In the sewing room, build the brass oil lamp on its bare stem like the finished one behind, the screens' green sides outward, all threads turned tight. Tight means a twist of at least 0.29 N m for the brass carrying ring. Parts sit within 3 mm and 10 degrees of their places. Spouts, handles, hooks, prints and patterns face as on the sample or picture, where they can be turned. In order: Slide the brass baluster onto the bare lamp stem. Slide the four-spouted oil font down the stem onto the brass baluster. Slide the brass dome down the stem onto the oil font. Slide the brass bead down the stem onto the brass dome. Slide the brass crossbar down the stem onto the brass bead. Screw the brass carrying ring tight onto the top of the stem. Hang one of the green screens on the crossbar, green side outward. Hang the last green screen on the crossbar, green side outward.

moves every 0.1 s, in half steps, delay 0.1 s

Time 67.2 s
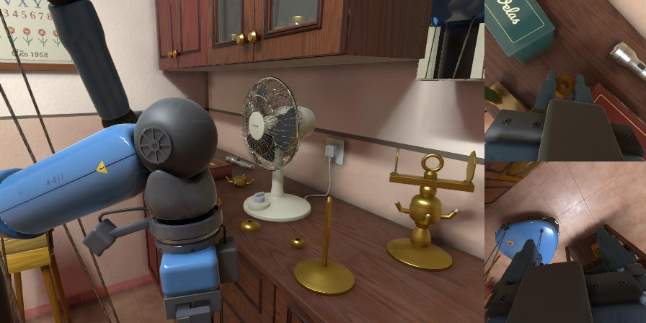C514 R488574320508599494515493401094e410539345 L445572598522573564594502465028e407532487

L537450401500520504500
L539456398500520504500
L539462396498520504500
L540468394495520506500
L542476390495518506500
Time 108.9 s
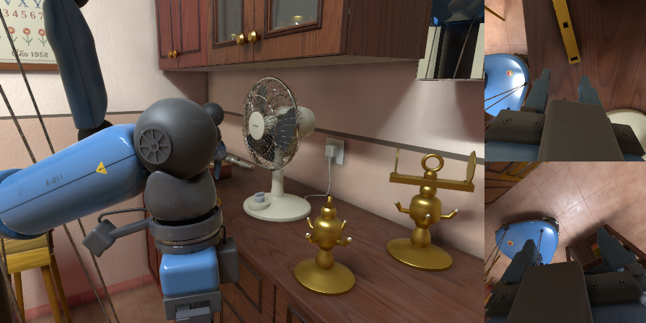C514 R488574320508599494515493401094e410539345 L469584511489595530593499537045e404539457

L468528573502450502500
L478520552502462502500
L487510529502478500500
L495504512
hold
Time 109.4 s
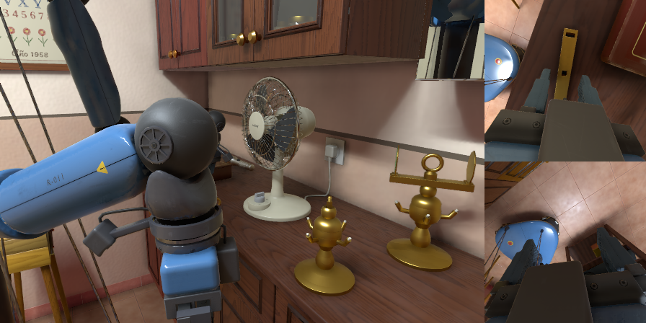C514 R488574320508599494515493401094e410539345 L461591527476594524571500571045e411537464

hold
hold
hold
hold
L502500500
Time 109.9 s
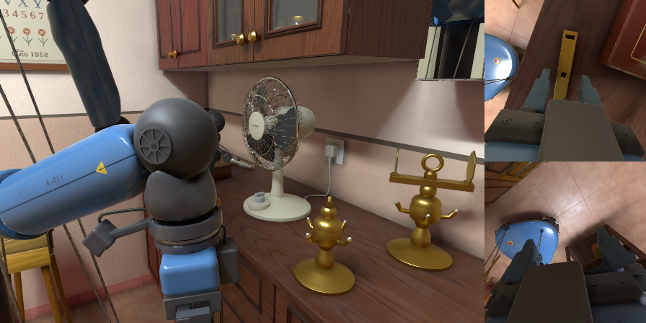C514 R488574320508599494515493401094e410539345 L461591528476594525570499571045e411537465

hold
hold
hold
L498508500
L496518498498498502500
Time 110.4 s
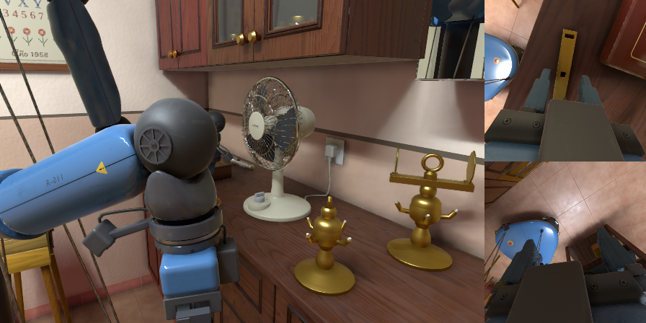C514 R488574320508599494515493401094e410539345 L461591528476594525570499571045e411537465

L494524499
L494526501
L496522502
L498514502
hold
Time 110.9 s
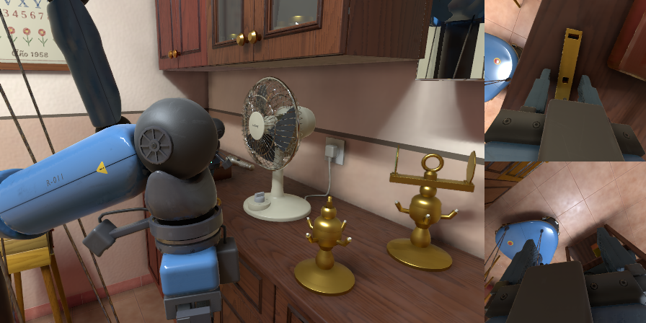C514 R488574320508599494515493401094e410539345 L460598528475594524570500572045e411537465

hold
L500500500500500500460
L500500500500500500460
L500500500500500500460
hold
L498500500500500500461
hold
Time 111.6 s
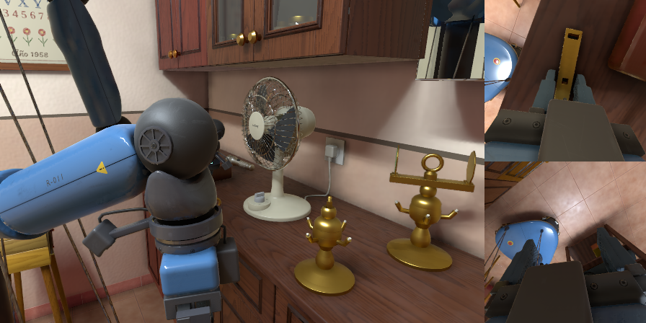C514 R488574320508599494515493401094e410539345 L460598528475594524570500572024e412537465

L500498500
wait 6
L498498498
hold
hold
hold
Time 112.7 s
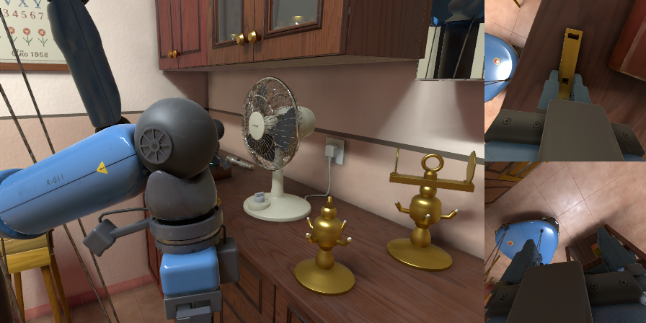C514 R488574320508599494515493401094e410539345 L460598528475594523570500572022e411537465

L500490500
L500478500
L503462494500506500500
L508450483500512500500
L516454464498526500500
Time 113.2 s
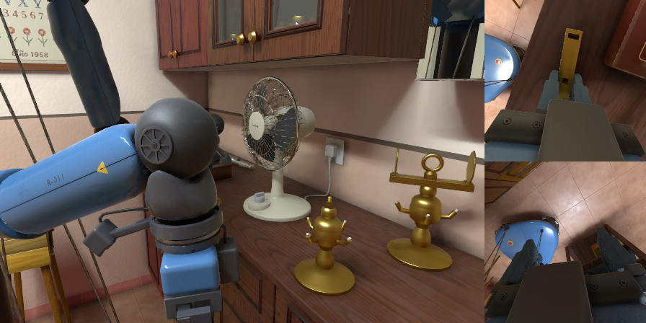C514 R488574320508599494515493401094e410539345 L460592527476594524572500569022e411537464

L522466444498542502500
L530472431498552502500
L532474423496556500500
L531476421496556500500
L528476425496554500500
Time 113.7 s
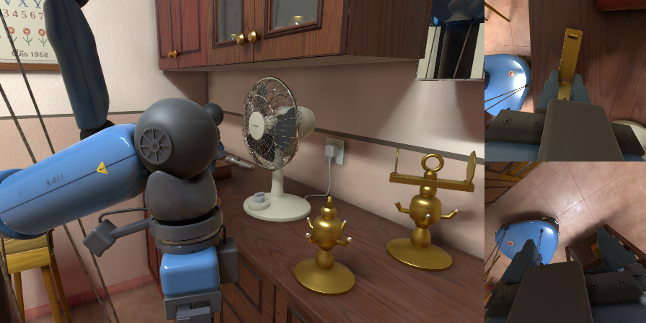C514 R488574320508599494515493401094e410539345 L468583510488595530595502532022e405539457

L530478425496554500500
L530480423496554500500
L533480417496556500500
L536480413496558500500
L537480416496556500500
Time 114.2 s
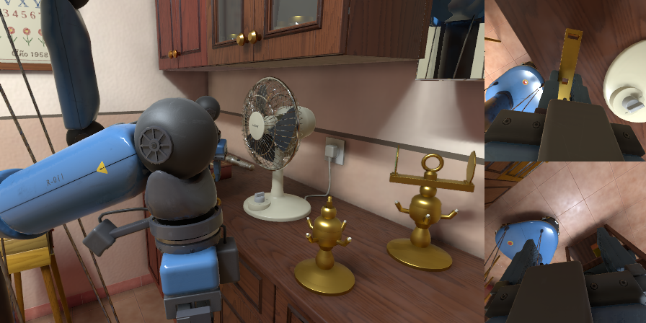C514 R488574320508599494515493401094e410539345 L476578488504596529598502480022e398539453

L537482418496554500500
L537482419498554500500
L539482420498554500500
L543482420496556500500
L547480419496558500500
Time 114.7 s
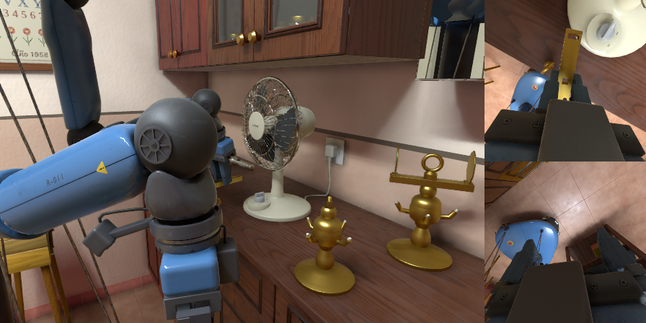C514 R488574320508599494515493401094e410539345 L486573465518596521574501433022e399539453

L549478421498558500500
L551476423498556498500
L559472424496556498500
L567466423496558498500
L570462425498558496500
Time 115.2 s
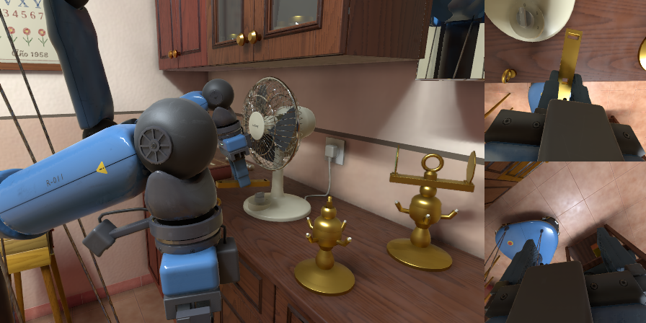C514 R488574320508599494515493401094e410539345 L501566443526596507528499404022e410538451

L572462429499556494500
L574464434499554494500
L575462436498554496500
L580462432498556496500
L580464428498558496500
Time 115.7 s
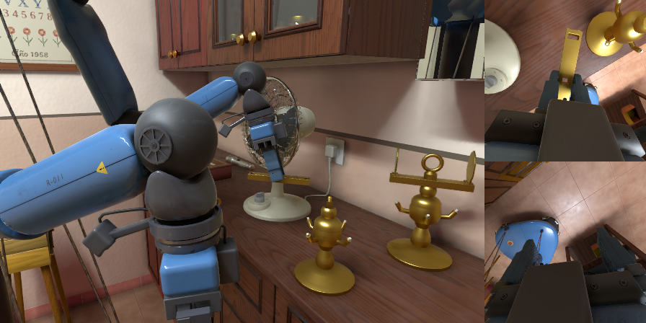C514 R488574320508599494515493401094e410539345 L522557424529595490475498403022e430532446

L574470426500558496500
L568476425500556496500
L559480424500556496500
L550484425500556496500
L537488440500544496500
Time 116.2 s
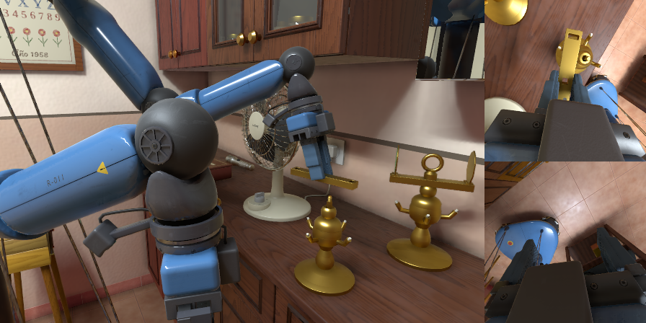C514 R488574320508599494515493401094e410539345 L541550403522594476428499431022e452518438

L522492460500530498500
L510496481
L503496494498504500500
hold
hold
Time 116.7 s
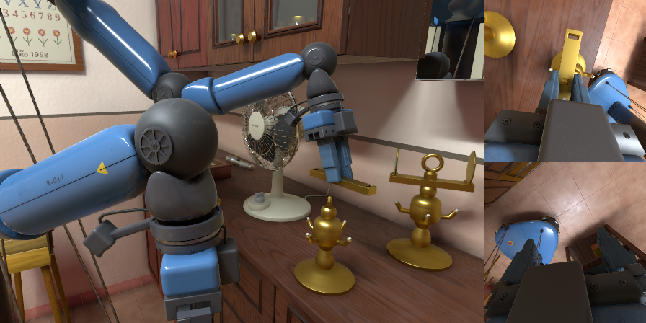C514 R488574320508599494515493401094e410539345 L546549396518594471416500446022e460510434

L498500502
hold
L496500498
L490500495
L483502492
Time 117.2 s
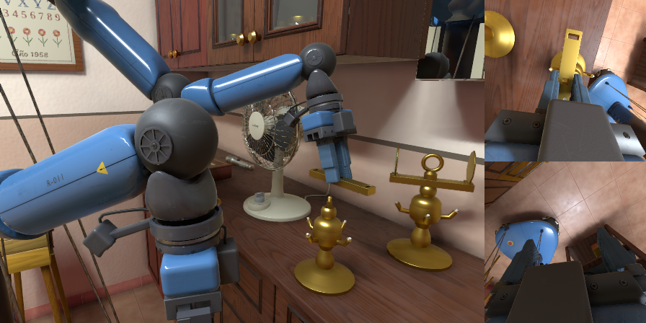C514 R488574320508599494515493401094e410539345 L545549395518594471416500446022e459511434

L475504489502498500500
L477506489
L485508492
L492510497
L498512500
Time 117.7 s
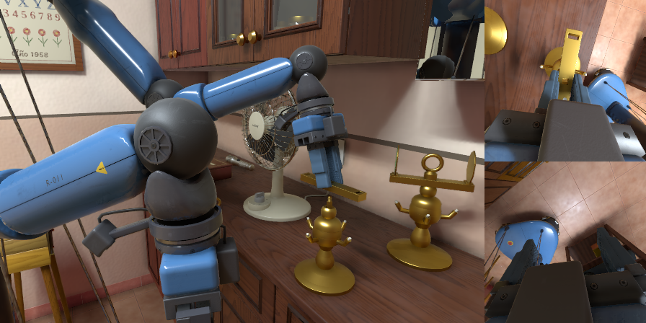C514 R488574320508599494515493401094e410539345 L540551393518594472416500445022e456514433

L500512500
L500512500
L498510500
L498506500
L498506502
